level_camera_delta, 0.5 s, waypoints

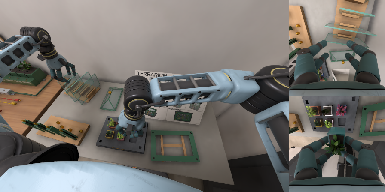R -57 415 139, -19 98 -7, 97 18 -17, 34, tips 19 -25 131, 19 25 131, -19 13 129, -19 -13 129. L -437 415 447, 0 100 0, 22 0 97, 46, tips 19 31 131, 19 -31 131, -19 -30 131, -19 30 131. Base. Head 15 53. Camera 636, 0 80 60, 100 0 0

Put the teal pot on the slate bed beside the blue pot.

R497626497500498501485t500508498i500487496m500498500r500502500 L500500500500500500499t500501500i500500500m500500500r500500500 B500500500
